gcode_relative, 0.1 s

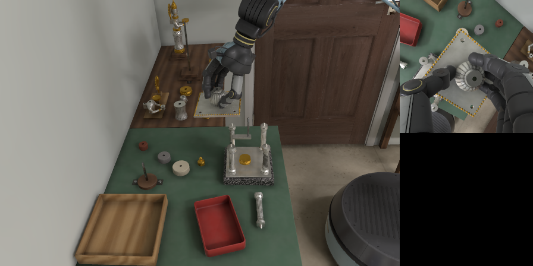R 759 344 257, 39 19 -90, 68 -71 14, 49, tips 0 -30 175, 30 12 173, 0 42 178, -30 34 179. Camera 512 1175 808, 28 -73 -62, -95 -30 -8

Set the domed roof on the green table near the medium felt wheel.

G91 G1 X17.0 Y-7.2 Z-12.3 A0.1 B-0.1 C-0.5 S34.1
